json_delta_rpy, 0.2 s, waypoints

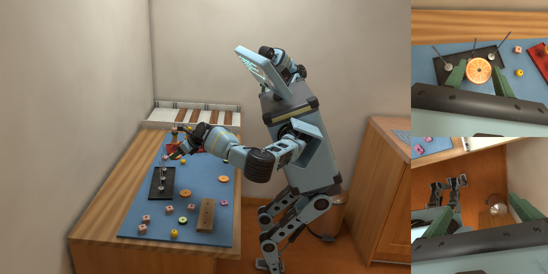R 157 -396 1195, 0 0 -100, 1 -100 0, 110. L 576 255 1060, 67 -24 -70, -33 -94 0, 50. Base. Camera 338 1461 1761, 8 -89 -45, -99 -10 2

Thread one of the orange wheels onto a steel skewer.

{"right": {"position": {"x": 0.2, "y": -0.3, "z": 0.0}}, "left": {"position": {"x": 9.3, "y": -42.7, "z": 23.0}, "rotation": {"roll": -0.3, "pitch": 0.4, "yaw": 6.0}, "grip": 0.44}, "base": {"forward": -0.1, "left": 0.0, "turn_left": 0.0}}
